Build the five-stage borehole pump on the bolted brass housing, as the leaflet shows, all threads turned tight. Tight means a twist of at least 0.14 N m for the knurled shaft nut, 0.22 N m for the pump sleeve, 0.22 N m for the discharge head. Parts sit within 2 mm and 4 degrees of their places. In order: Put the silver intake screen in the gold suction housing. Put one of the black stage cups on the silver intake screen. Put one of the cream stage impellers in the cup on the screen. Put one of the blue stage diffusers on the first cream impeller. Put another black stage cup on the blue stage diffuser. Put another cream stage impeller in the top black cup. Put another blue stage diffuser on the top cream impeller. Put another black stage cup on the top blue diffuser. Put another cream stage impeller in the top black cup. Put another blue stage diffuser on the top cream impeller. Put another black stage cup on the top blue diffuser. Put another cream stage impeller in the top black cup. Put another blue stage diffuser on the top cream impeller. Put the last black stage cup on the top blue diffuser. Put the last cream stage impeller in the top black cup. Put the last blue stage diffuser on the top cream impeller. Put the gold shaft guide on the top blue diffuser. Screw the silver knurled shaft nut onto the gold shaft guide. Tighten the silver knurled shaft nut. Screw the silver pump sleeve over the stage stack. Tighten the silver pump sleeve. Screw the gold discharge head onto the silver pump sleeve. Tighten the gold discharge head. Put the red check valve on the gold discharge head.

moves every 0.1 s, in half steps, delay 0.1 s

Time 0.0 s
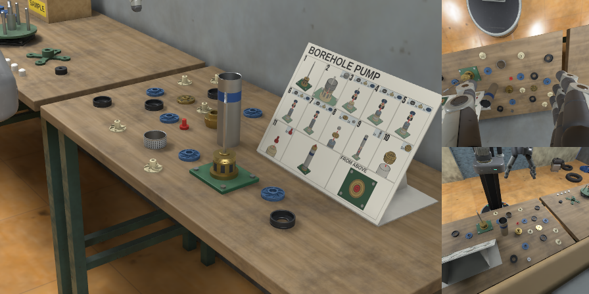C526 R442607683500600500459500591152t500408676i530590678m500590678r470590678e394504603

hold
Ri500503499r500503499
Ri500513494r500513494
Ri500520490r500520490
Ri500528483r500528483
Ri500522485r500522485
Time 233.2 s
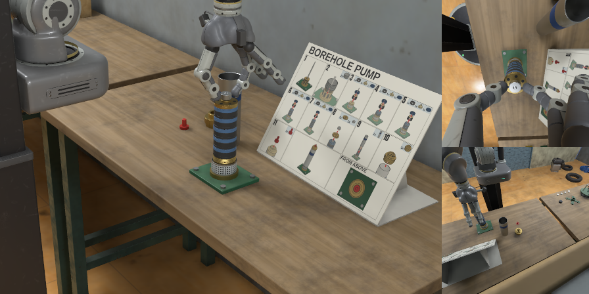C526 R504646624500600500585500553030t500472676i530619662m500525678r470625657e437504624

R500500500500504500500t500503500m500497500
R500500500500506500500t500504500m500496500
R500500500500508500500t500504500m500496500
R500500500500510500500t500504500m500496500
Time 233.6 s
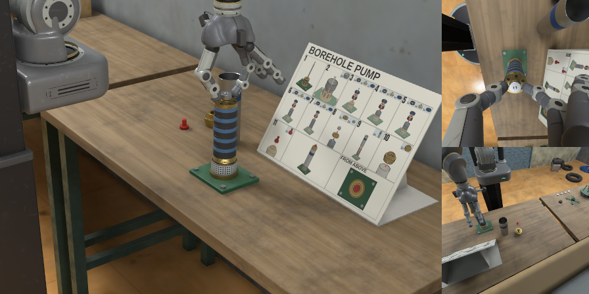C526 R504646624501600500586500552026t500474676i530619662m500523678r470625657e437504624

R500500500500526500500t500504500m500496500
R500500500500548500500t500499500m500495500
R500500500500576500500t500503499i500505495m500494498r500499501
R500500498500598500500t500511496i500502498m500482493r500494505e497504523
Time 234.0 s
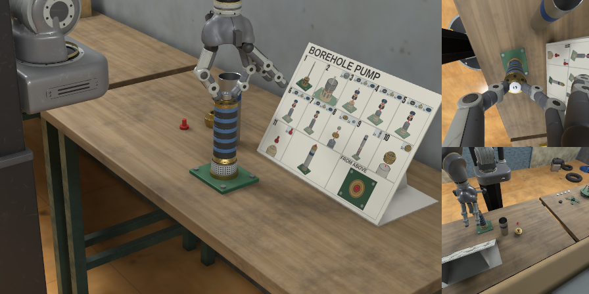C526 R504646624500600500595500532021t500476676i530619662m500520678r470625657e437504625

R498500498502604500500t500520492i500498501m500472486r500493506
R498500500502606500500t500520492i500495504m500471486r500492506
R498500498500606500500t500520492i500495504m500470486r500492506
R498498500500606502500i500497502r500492506
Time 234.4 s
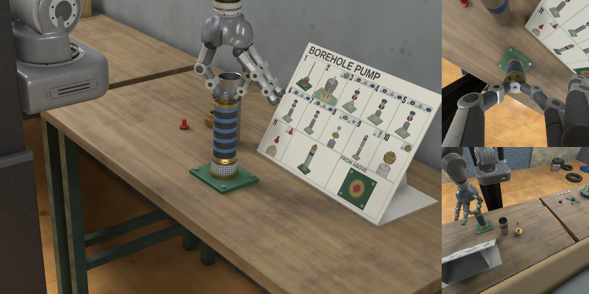C526 R504646623500600500590500456017t500478675i530613666m500518677r470618662e436505630

R498498500500606500500i500497502r500492505e495510537
R498500498500606500500r500492505
R498500500500606500500i500497502r500492505
R498500498500606500500i500497502r500492505
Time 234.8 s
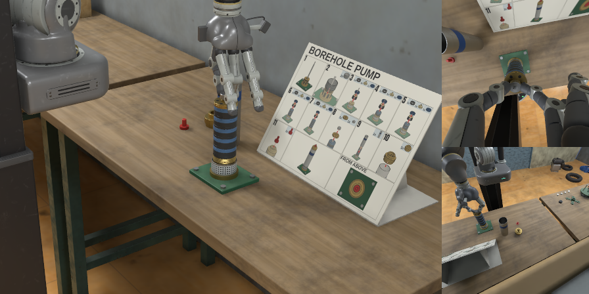C526 R504646623500600500528500404017t500478675i530609669m500519677r470608669e436506637

R498498498500604500500r500492505
R498500500500604500500
R498500500500606500500
R498498500500606500500
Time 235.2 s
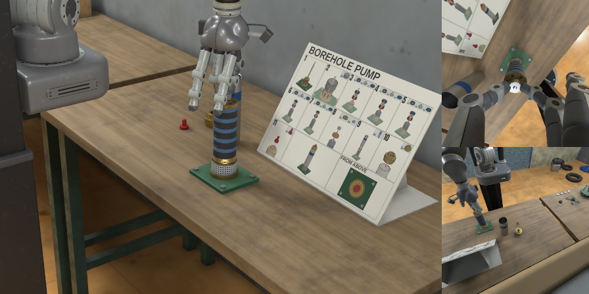C526 R504646624500600500450500414017t500478675i530607671m500518677r470600675e435511649

R498500500500606500500
R498500500500602500500
R498500500500582500500
R498500500500558500500
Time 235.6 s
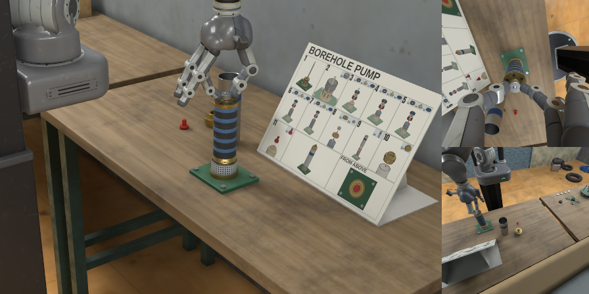C526 R504646624500600500403500478017t500478675i530606671m500518677r470598675e434520665

R498498498500532500500
hold
hold
R498500498500496502500t500515494m500477490
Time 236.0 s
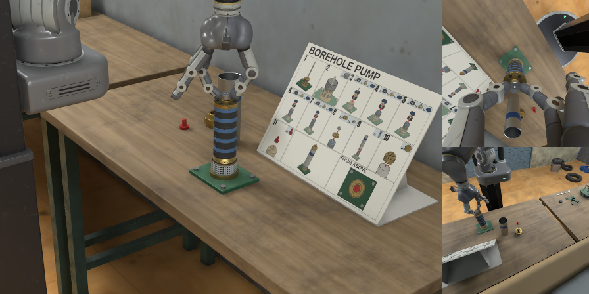C526 R504646624501600500400501506017t500478675i530606671m500518677r470598675e434525672

R498500498500494500500t500505498m500492497
R498498498500492500500t500499500m500501500
R498498498500486500500t500498500m500502500
R500500500500470500500t500498500m500503500
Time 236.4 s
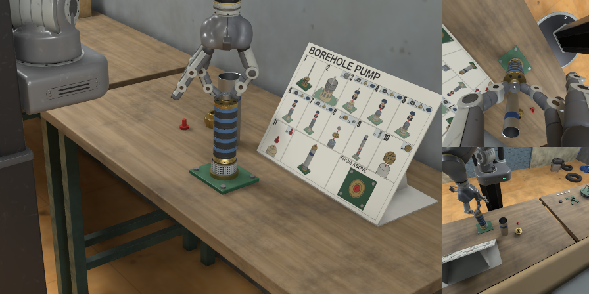C526 R504646624500600500400500503019t500476676i530606671m500519678r470598675e434525671

R500500500500452500500t500497500m500504500
R500500498500428500500m500503500
R500500498500406500500
R500500500500398500500i500501499m500502500r500502499
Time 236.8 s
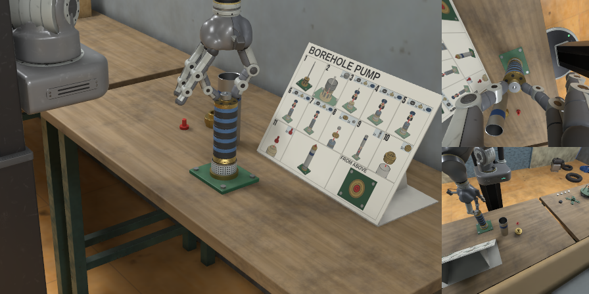C526 R503646624500600500406500467026t500473676i530606671m500523678r470598675e434519664

R500498500500396500500t500501500i500506496r500509495
R502498500500396500500t500501500i500511492m500502500r500515491
R502500500500398500500t500499500i500511492r500515490
R502500500500398500500t500499500i500511491r500513491
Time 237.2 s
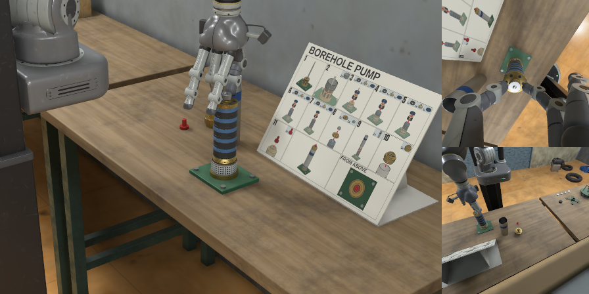C526 R504646623500600500459500409028t500473676i530612668m500524678r470606671e435510648

R500500500500398500500i500508493r500512491
R500498500500398500500i500506495r500509492
R500498500500396500500i500504497r500505495
R502500500500396500500r500504496
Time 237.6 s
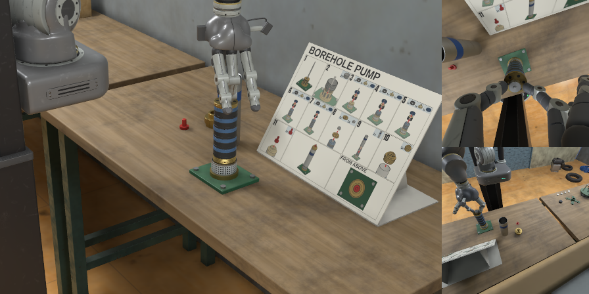C526 R504646623500600500536500407030t500472676i530623659m500525678r470621660e436506636

R500500500500398500500
R500500502500398500500i500501499r500505496
R500500502500398500500i500502498r500505496
R500500500500398500500
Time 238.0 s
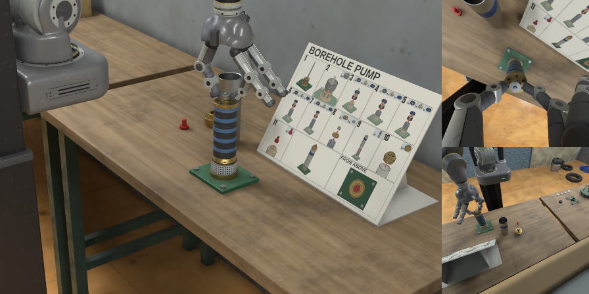C526 R504646624500600500592500462030t500472676i530623659m500525678r470621660e436504629

R500500500500398500500
R498500500500396500500
R498500500500396500500
R500500500500398500500
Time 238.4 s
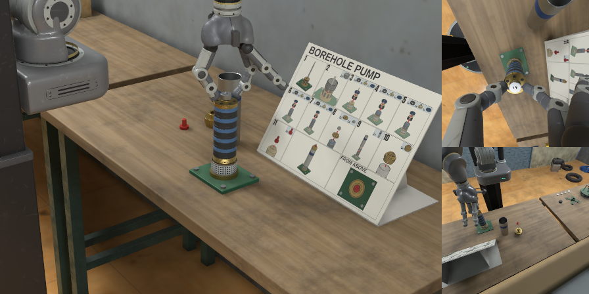C526 R504646624501600500592499540030t500472676i530623659m500525678r470624658e437504624

R500500500500400500500i500503497
R500498500500418500500
R500498500498442500500
R500500500500470500500
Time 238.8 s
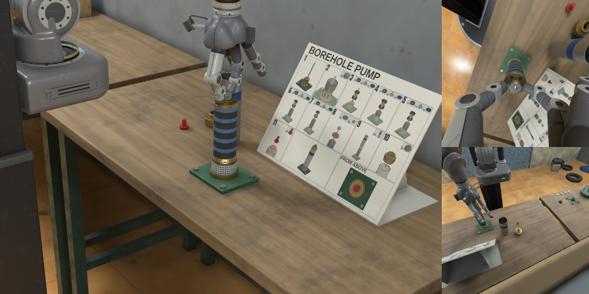C526 R504646624500600500541499591030t500472676i530623659m500525678r470623658e437503621

hold
hold
hold
R500500500500504500500t500505500i500502498m500496500
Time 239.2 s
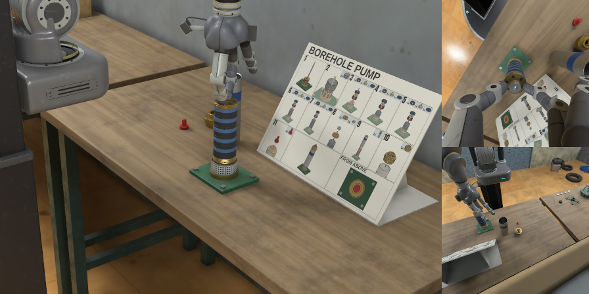C526 R504646624500600501529499596030t500472676i530622659m500525678r470623658e437503621

R500500500500506500500
R500500500500508500500t500505500m500496500
R500500500500510500500t500502500m500496500
R500500500500526500500t500501500m500500501
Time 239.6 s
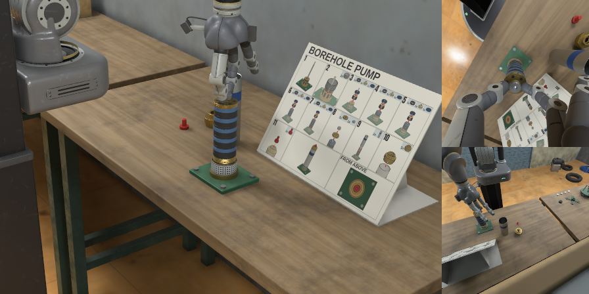C526 R504646624500600500533499595023t500476676i530621660m500522678r470623658e437503621

R500500500500546500500t500508497i500502498m500489496r500499500
R500500500500572500500t500516494i500498502m500477490r500496503
R502500500500594500500t500521491i500494505m500469485r500493506e501502520
R502500500500602500500t500519492i500492506m500471486r500493505
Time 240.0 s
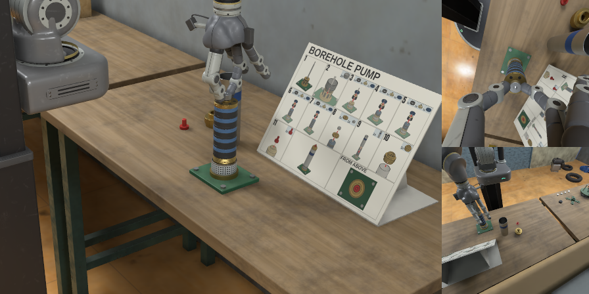C526 R504646624500600500564499577018t500478675i530620661m500520677r470619662e437503622

R502498500500602500500t500519492i500492506m500471486r500494504
R500498498500602500500i500493505m500471487r500495504
R500498498500602500500i500493505r500492505
R500498498500602500500i500494504r500492505
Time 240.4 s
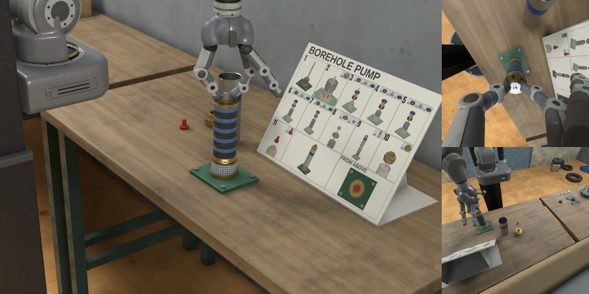C526 R504646624500600500600500509017t500479675i530612668m500519677r470611668e437504626

R500500498500602500500i500496502r500495503
R500500498500602500500i500499500r500496502e496508529
R500498498500602500500i500498501r500496502
R500498498500602500500i500495503
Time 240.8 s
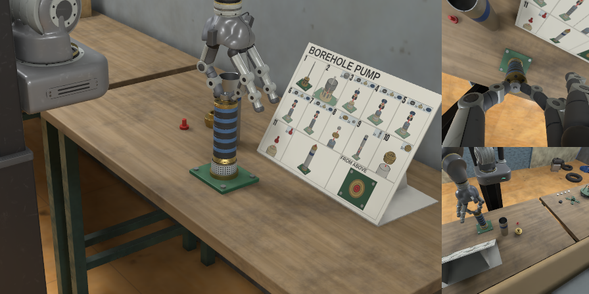C526 R504646624500600500576500436017t500479675i530605671m500519677r470604672e436505632

R498500498500602500500r500496502
R498500498500602500500
R498500498500602500500e497514549
R498500498500604500500r500498501
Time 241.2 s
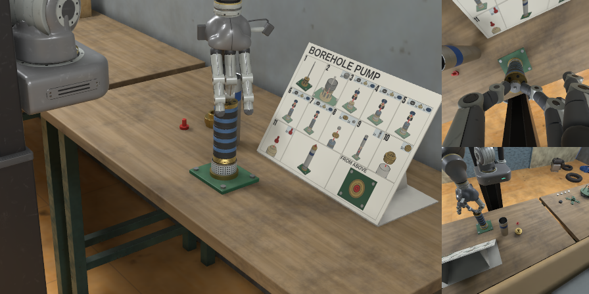C526 R504646624500600500508500400017t500478675i530601674m500519677r470599675e436507639

R498500498500602500500
R498498498500602500500
R498500498500602500500
R496500501500602500500
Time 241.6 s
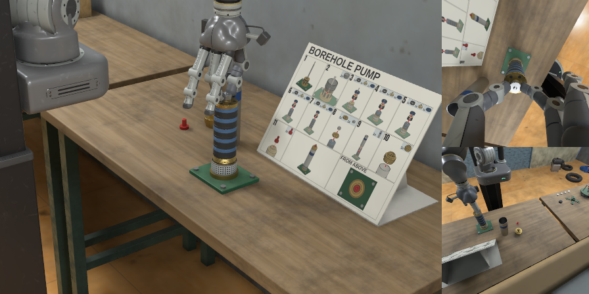C526 R504646623500600500434500425017t500478675i530601674m500518677r470598675e435512652

R496500501500598500500
R498500500500580500500
R498500500500558500500
R498500498502532500500
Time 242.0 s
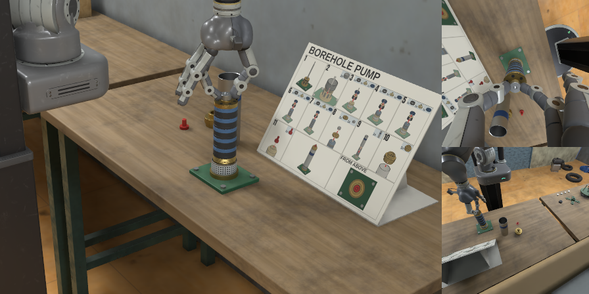C526 R504646624500600500401500487017t500478675i530601674m500518677r470598675e434521667

hold
hold
hold
Rt500513495i500499500m500485494r500498500
Rt500499503i500497501m500498501r500497501
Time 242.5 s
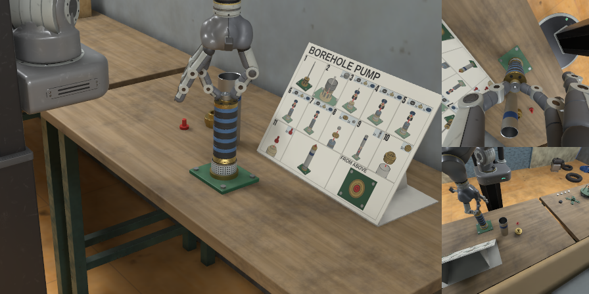C526 R504646624501600500400501501017t500478675i530600674m500519677r470597676e434523669

Rt500464509i500494502m500523507r500496501
Rt500441505i500492503m500560504r500495502
Rt500437498i500493503m500566500
Rt500459494m500550495
R500500500t500478494i500498501m500523494
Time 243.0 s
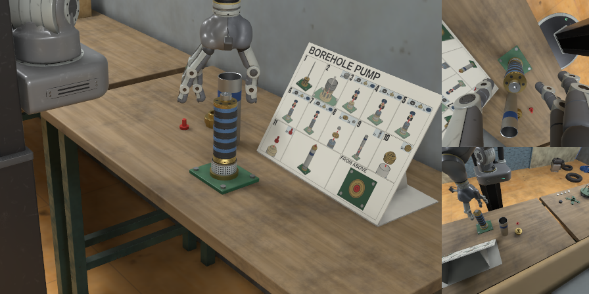C526 R503646624501600500400501501113t500431684i530593677m500567685r470592677e434523669

Rt500488495
Rt500492496
R500500500500494500500t500505498i500491500m500493499r500491500
R500498500500482500500t500510499i500488500m500489499r500487500
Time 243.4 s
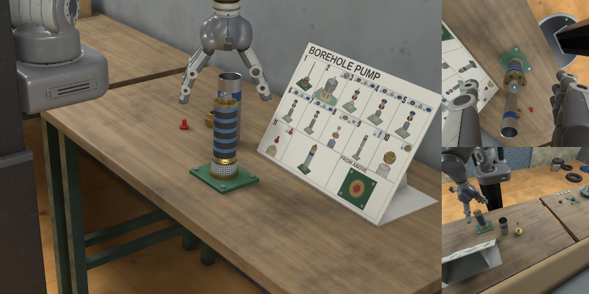C526 R504646624501600500400501501152t500409677i530591678m500589679r470591678e434523669

R500498500500466500500t500511499i500489499m500490499r500488500
R500498500498452500500t500509499i500490499m500490499r500489500
R500498500498444500500t500507500i500489500m500489500r500488500
R500498500500442500500t500507500i500488500m500488500r500488500
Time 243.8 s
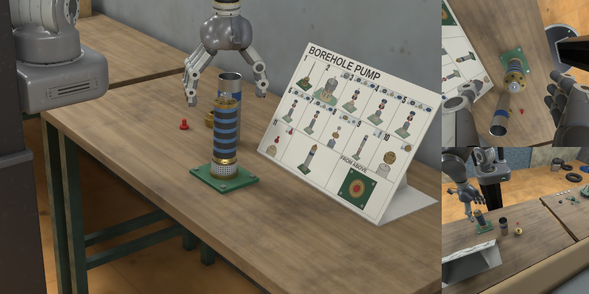C526 R503646624500600500403500476133t500420676i530576678m500576678r470576678e434520665

R502498498500442500500t500507500i500488500m500488500r500489500
R502498498500444500500t500507500i500488500m500488500r500489500
R500498500500444500500t500508499i500495500m500495500r500495500
R500498500500442500500t500508499i500495500m500495500r500495500
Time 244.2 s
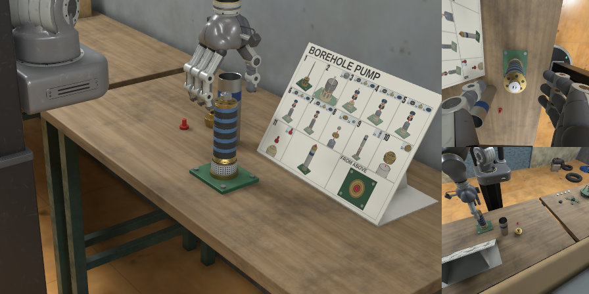C526 R504645623500600500423500436110t500428676i530562678m500562678r470562678e434514656

R500498500500450500500t500509499i500497500r500497500
R500498500500462500500t500499500i500498500m500498500r500499500
R500494500500470500500t500507501i500494500m500494500r500494500
R500484500500474500500t500505500i500499500m500499500r500499500
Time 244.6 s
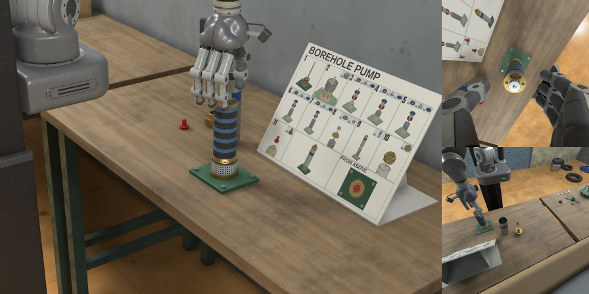C526 R504645623500600500452500412098t500436676i530558678m500557678r470558678e434510648

R500474500500476500500t500505500i500498500m500498500r500499500
R500468500500480500500t500511500i500496500m500496500r500496500
R500470500500484500500t500502500i500501500m500502500r500501500
R500476500500488502500i500502500m500502500
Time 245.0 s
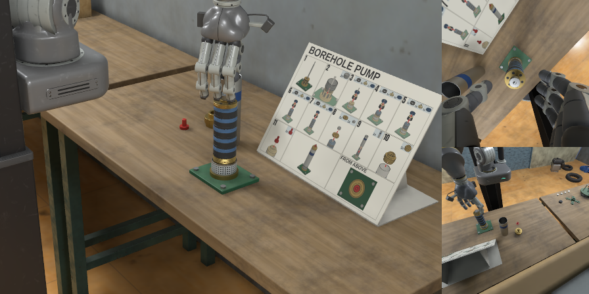C526 R504640623501600500470500405090t500441676i530554678m500554678r470555678e430507642

R500484500500494502500
hold
hold
Rt500499500
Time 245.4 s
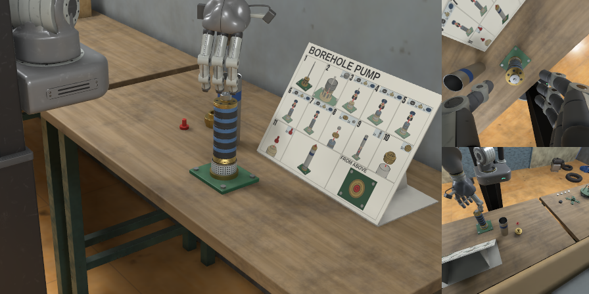C526 R504636623500600500475500403090t500442676i530556678m500556678r470556678e428505639

hold
R500494502500498500500
R501486504500494500500
R499478510500486500500
R498472518500478500500
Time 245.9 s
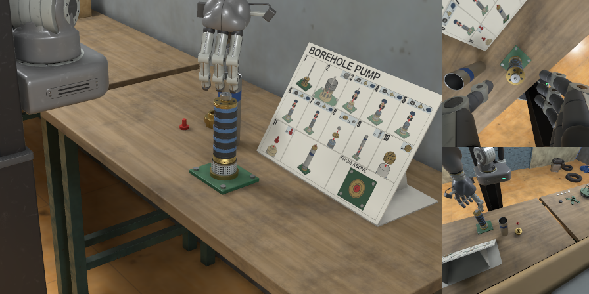C526 R504635624500600500477500403091t500442676i530556678m500556678r470556678e427505638

R498470529500472500500
R499474538500466502500
R501480548500464502500
R504484556500466502500
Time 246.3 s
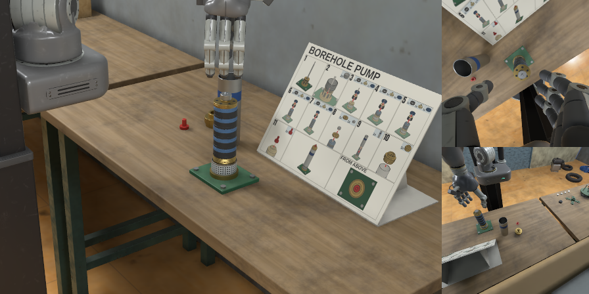C526 R503629630500600500499500400091t500442676i530556678m500556678r470556678e423502632

R503492564500466500500
R504502574500466500500
R506512576500464500500
R508520576500464500500
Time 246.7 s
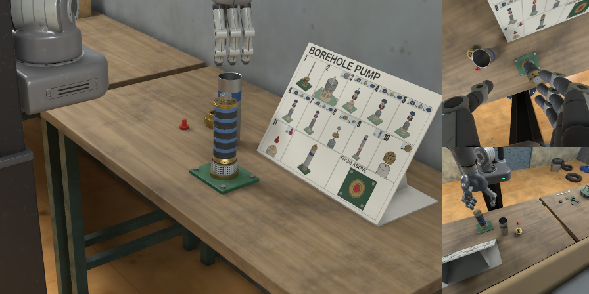C526 R504627644499600500525500403091t500442676i530556678m500556678r470556678e423503636

R506526570502466500500
R504532562502466500500
R506538556502466500500
R505542550502466498500
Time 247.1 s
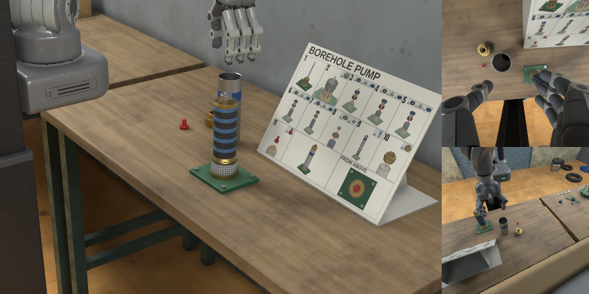C526 R505633660499600499551500414091t500442676i530556678m500556678r470556678e426507646

R504544542502468498500
R502542532502470500500
R503538522502478500500
R502528512502486498500
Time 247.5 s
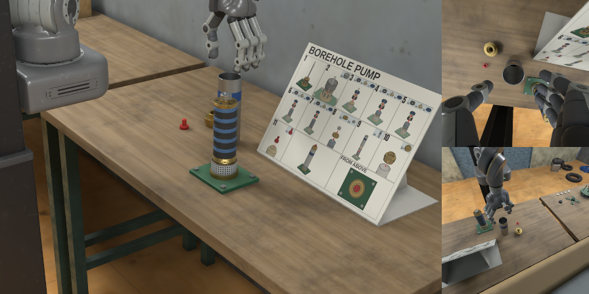C526 R506642670499600499571500429091t500442676i530556678m500556678r470556678e431512653

R499516504
R498506500502498500500
hold
hold
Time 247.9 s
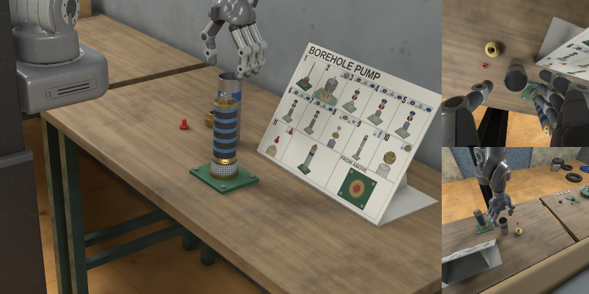C526 R506647671500600500576500434091t500442676i530556678m500556678r470556678e433513655

hold
hold
R500508500
R500520500
R500532500
